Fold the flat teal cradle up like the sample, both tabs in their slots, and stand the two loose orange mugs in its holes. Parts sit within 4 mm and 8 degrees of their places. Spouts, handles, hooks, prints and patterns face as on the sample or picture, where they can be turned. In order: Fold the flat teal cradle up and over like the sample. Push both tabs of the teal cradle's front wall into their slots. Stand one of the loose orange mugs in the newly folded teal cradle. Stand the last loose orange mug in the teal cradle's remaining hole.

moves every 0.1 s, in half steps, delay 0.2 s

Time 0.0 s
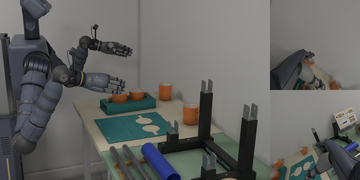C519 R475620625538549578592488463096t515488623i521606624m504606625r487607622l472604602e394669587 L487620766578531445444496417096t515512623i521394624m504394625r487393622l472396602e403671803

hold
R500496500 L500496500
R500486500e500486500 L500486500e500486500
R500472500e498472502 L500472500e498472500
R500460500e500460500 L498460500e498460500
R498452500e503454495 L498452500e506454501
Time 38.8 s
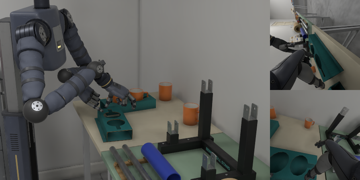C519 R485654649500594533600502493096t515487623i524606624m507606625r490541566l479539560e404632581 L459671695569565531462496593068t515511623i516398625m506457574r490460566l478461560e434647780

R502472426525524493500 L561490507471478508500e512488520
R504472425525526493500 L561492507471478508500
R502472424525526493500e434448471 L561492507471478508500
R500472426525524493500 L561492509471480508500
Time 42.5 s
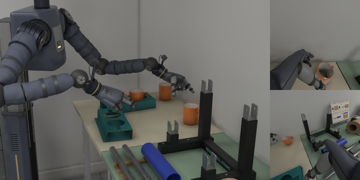C519 R487641618528574560590500457096t515487623i524606624m507606625r490541566l479539560e376615570 L563658706535571439413500450070t515512623i515398625m506457574r490460566l478461560e456640763

L500500500
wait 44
Li501498499m500500505r500500502
Li503498499m499495523r500503513l501502506
Li505497499m498471543r498486542l501498528
Lm498449543r497457552l497473546
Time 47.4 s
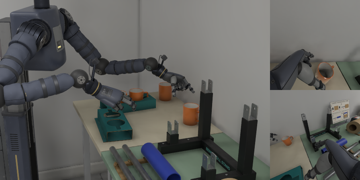C519 R487641618528574560590500457096t515487623i524606624m507606625r490541566l479539560e376615570 L563658706535571439413500450070t515512623i516397625m506457578r490460568l478461560e456640763

Li503496499m499445524r498432536l492444536
Lm500472506r500454512l492445513
Lm500485499r501480499l496463495
Lr500491498l500484494
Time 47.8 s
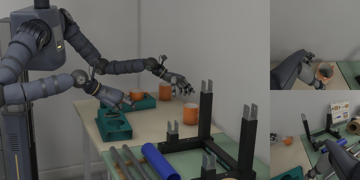C519 R487641618528574560590500457096t515487623i524606624m507606625r490541566l479539560e376615570 L563658706535571439413500450096t515512623i521396625m504402626r487407624l473421610e456640763

Ll501493496
hold
hold
hold
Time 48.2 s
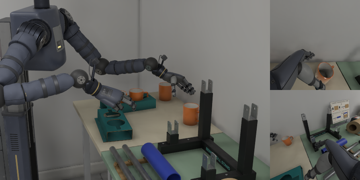C519 R487641618528574560590500457096t515487623i524606624m507606625r490541566l479539560e376615570 L563658706535571439413500450096t515512623i521394624m504394625r488393621l472399604e456640763

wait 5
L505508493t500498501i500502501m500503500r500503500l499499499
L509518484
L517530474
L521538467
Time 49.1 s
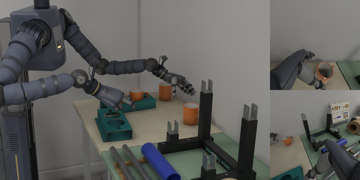C519 R487641618528574560590500457096t515487623i524606624m507606625r490541566l479539560e376615570 L564660704535571439413500451096t515511623i521396625m504396625r488396622l472401605e456639761

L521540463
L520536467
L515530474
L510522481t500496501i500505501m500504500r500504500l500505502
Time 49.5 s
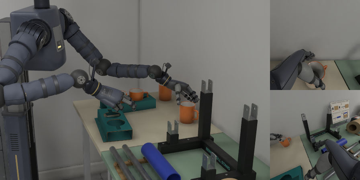C519 R487641618528574560590500457096t515487623i524606624m507606625r490541566l479539560e376615570 L569668697535571439413500451096t515510624i521396625m504397625r488396621l472401605e459638752

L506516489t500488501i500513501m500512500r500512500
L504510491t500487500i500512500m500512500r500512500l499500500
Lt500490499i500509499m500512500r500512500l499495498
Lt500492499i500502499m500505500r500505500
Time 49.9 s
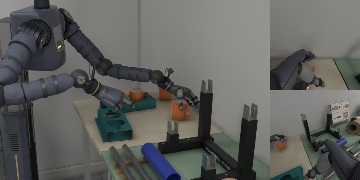C519 R487641618528574560590500457096t515487623i524606624m507606625r490541566l479539560e376615570 L570672694535571439413500451076t515499625i521409626m504407625r488407621l473408608e460636748

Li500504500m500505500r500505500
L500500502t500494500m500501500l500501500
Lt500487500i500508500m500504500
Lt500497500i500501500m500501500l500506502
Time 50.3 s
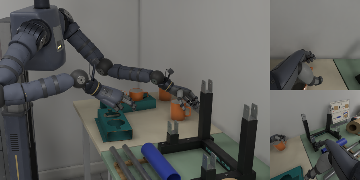C519 R487641618528574560590500457096t515487623i524606624m507606625r490541566l479539560e376615570 L570672693535571439413500450062t515491624i521414625m504414625r488414621l472404607e461636748

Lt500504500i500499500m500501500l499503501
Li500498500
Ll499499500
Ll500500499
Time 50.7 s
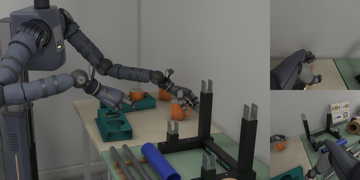C519 R487641618528574560590500457096t515487623i524606624m507606625r490541566l479539560e376615570 L571672693535571439413500450059t515489624i521415625m504415625r488415622l473413610e461636748

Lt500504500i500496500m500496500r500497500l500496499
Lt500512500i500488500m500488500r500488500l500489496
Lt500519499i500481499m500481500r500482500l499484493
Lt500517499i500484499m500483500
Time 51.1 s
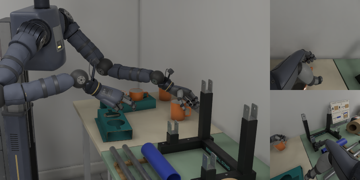C519 R487641618528574560590500457096t515487623i524606624m507606625r490541566l479539560e376615570 L571672693535571439413500450070t515495624i521410626m504410626r488410622l473408608e461636748

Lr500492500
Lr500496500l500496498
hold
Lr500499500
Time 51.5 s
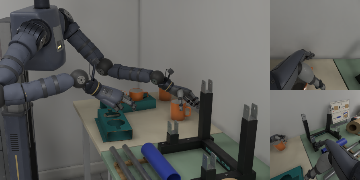C519 R487641618528574560590500457096t515487623i524606624m507606625r490541566l479539560e376615570 L571672693535571439413500450096t515512623i521396625m504394626r488394622l472398604e461636748

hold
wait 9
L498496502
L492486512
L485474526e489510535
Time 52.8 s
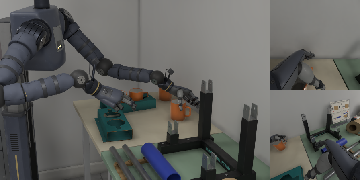C519 R487641618528574560590500457096t515487623i524606624m507606625r490541566l479539560e376615570 L570672693535571439413500450096t515512623i521396625m504393626r488393622l472396602e460636748

L470462541498498500500e478518552
L456456554498494500500e469520564
L446462561500488500500e459524564
L435472561500486500500e449528556
